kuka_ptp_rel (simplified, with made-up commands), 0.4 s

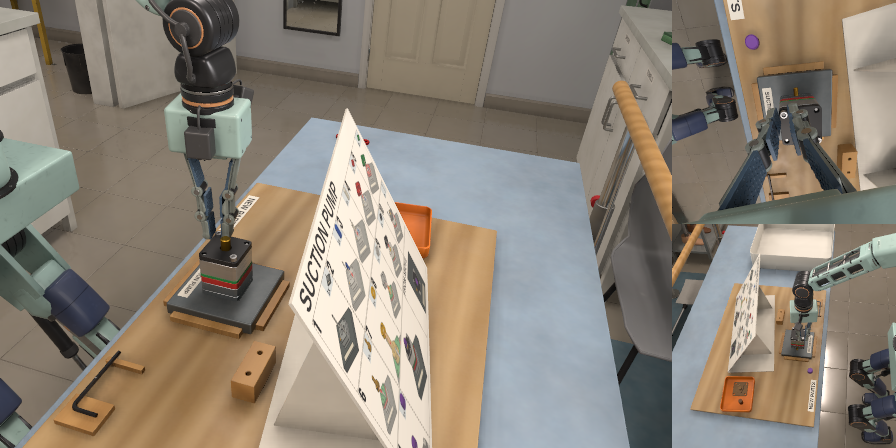R joints -17 16 -18 112 7 53 77, 457 16 126, 0 1 -100, 99 15 1, 14. Torso joints 280. Base. Camera 778 -587 569, -20 82 -54, 96 27 6

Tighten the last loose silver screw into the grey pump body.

PTP_REL {A1 7.00, A2 -0.39, A3 8.31, A4 -0.08, A5 -3.20, A6 -0.05, A7 -48.65}
